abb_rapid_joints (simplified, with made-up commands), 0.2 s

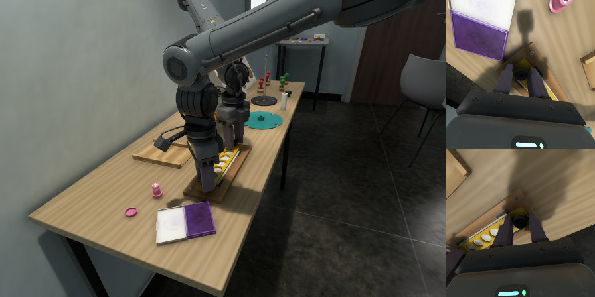R joints 77 16 -115 101 -64 -18 65, 356 -59 38, 0 0 -100, -95 -31 0, 34. L joints 73 13 -102 67 -68 -9 -42, 513 79 37, 0 0 -100, -11 -99 0, 34. Torso joints 475. Base. Camera 677 531 408, -37 -78 -51, -89 45 -4
T_ROB_R: MoveAbsJ [76.8,16.5,-115.1,101.4,-63.9,-17.9,65.5], v10, fine, tool0;
T_ROB_R: g_MoveTo 34.4;
T_ROB_L: MoveAbsJ [72.6,13.1,-102.4,67.2,-68.4,-9.1,-42.4], v10, fine, tool0;
T_ROB_L: g_MoveTo 34.4;
Set_torso [475.3];
Set_base [0.0,0.0,0.0];

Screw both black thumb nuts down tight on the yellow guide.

T_ROB_R: MoveAbsJ [79.4,15.1,-118.6,101.8,-61.0,-16.2,40.7], v80, fine, tool0;
T_ROB_L: MoveAbsJ [69.6,13.4,-96.7,66.0,-71.4,-13.4,-19.0], v150, fine, tool0;
Set_base [0.0,0.1,0.0];
